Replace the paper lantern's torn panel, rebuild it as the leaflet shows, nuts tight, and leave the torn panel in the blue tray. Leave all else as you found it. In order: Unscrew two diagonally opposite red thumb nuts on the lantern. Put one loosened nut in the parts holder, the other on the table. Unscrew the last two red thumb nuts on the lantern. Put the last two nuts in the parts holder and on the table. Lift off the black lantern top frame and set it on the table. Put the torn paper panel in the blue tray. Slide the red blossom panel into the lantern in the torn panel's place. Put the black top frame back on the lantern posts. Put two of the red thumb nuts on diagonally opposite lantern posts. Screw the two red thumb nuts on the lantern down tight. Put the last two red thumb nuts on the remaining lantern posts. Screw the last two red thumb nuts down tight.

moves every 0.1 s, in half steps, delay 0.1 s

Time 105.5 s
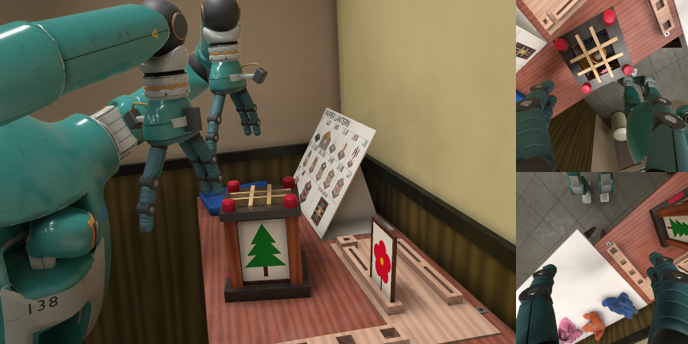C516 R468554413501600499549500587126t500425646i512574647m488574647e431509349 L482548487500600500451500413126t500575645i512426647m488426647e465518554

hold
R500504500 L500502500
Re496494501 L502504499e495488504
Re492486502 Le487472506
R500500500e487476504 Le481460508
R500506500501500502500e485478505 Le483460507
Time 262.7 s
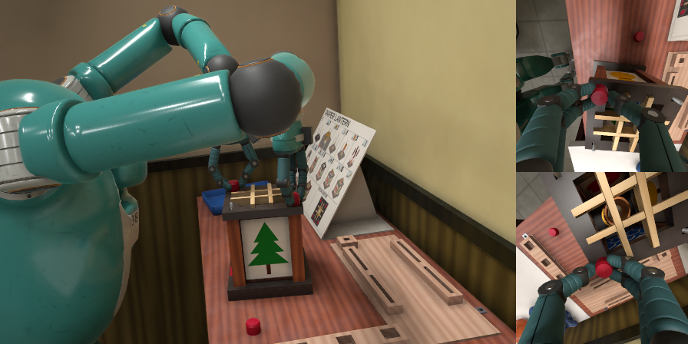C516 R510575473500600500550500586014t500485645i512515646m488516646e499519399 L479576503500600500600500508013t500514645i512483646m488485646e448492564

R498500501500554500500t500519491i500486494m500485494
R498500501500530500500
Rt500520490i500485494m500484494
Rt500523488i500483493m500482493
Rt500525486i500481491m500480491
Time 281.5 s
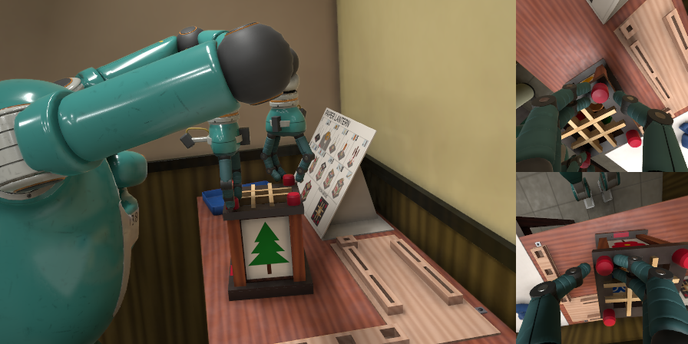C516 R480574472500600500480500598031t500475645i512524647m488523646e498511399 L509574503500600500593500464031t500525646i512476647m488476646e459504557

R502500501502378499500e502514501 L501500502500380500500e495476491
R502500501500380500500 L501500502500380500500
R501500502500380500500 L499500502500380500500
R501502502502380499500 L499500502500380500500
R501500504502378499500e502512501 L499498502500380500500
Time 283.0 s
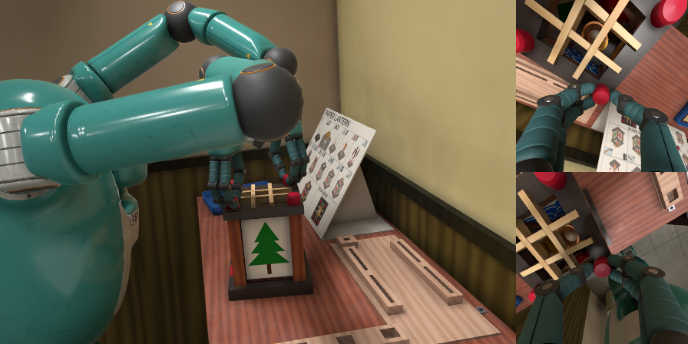C516 R481575473500600500462500407019t500480645i512516647m488516647e500521401 L508575504500600500443500582017t500517645i512483646m488484647e456490549

Rt500527487i500482491m500482492 L500500500t500478490i500517494m500514494
Rt500528486i500480490m500480491 Lt500480491
Ri500480491m500480491
R500498500500514500500 L500500500500514500500
R500498500500536500500t500522490i500484493m500484493 L500500500500538500500
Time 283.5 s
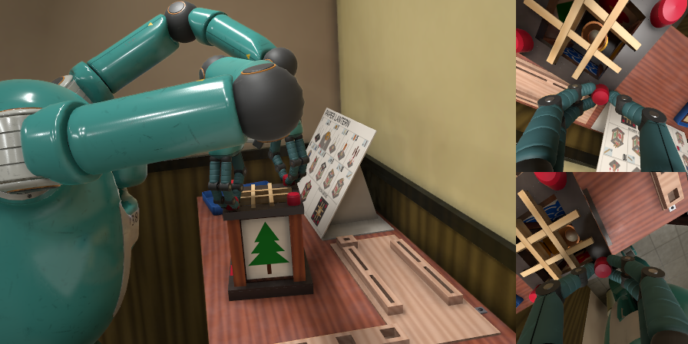C516 R481575473500600500459500409015t500483645i512515646m488515646e500521401 L508575504500600500446500584015t500516645i512483646m488485646e456491549

R500500500500566500500t500519492i500486495m500486495 L502500501500566500500
R500500500498596501500m500486494 L502500501501596502500
R500500500498614501500e496480499 L502500499501614502500
R498500499498622501500 L504500499500620500500
R498500499500620500500t500521490i500483493m500483493 L502500499500620500500t500477489i500519492m500516493
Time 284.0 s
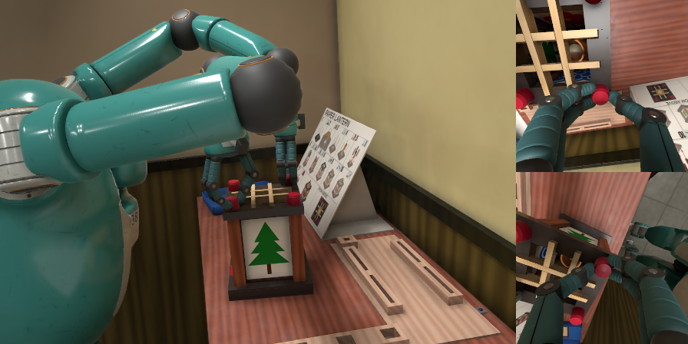C516 R481575473500600500404500472016t500483645i512515646m488516646e499518400 L509575504500600500529500596015t500516645i512483646m488485646e457496553

R498500501500622500500t500520491i500485494m500484494 L502500499500622500500t500476488i500520492m500517493
R498500501498622501500t500523489i500483493m500482493e498482501 L503500497500620500500t500474487i500522491m500519492
R498500501498620501500t500526487i500481491m500480491 L501500498500620500500t500473485i500523490m500520491e506516505
R498500501498620501500t500527486i500480491m500479491 L501500498500622500500
R499500502500620500500 L501500496500620500500
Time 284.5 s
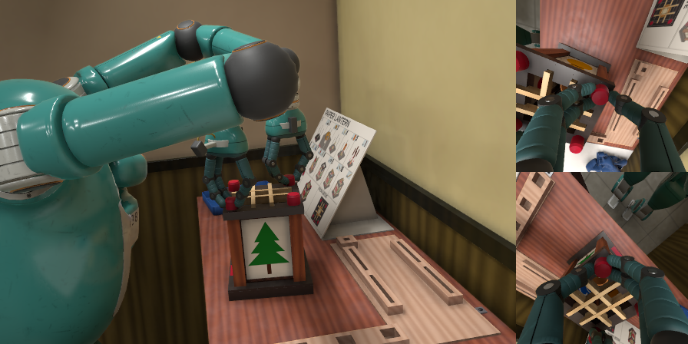C516 R481575473500600500433500574015t500483645i512514646m488516646e498514400 L509575503499600500599501516014t500516645i512483646m488485646e458502556

R499500502500622500500e496480501 L501500496500620500500
R499500502500622500500 L499500496500622500500
R501500502498622501500 L499500496499622498500
R501500502498622501500 L499500496500622500500e500512506
R501500502498622501500 L498500499500622500500
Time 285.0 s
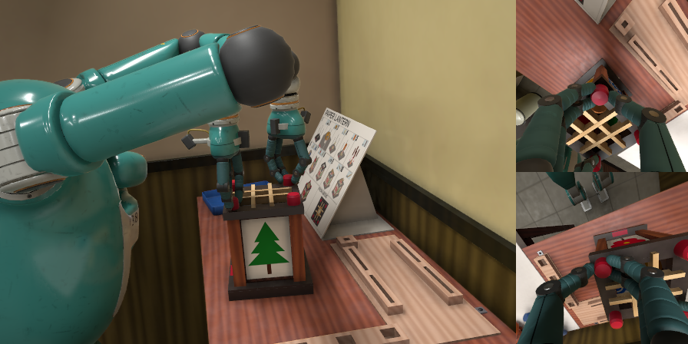C516 R480575473500600500537500593015t500483645i512514646m488516646e497509401 L509575503500600500558500418014t500515645i512483646m488485646e460507557

R501500502500620500500e494480500 L498500499498620501500
R501500502500620500500 L498500499498620501500
R501500502498622501500t500522490i500485494m500483493e492476502 L498500499500622500500
R502500499498622501500t500511496i500492497m500491497 L498500501500622500500t500486494i500512496m500511496
R502500499498622501500t500501500i500499500m500499500 L498500501498620501500t500500501i500501500m500501500
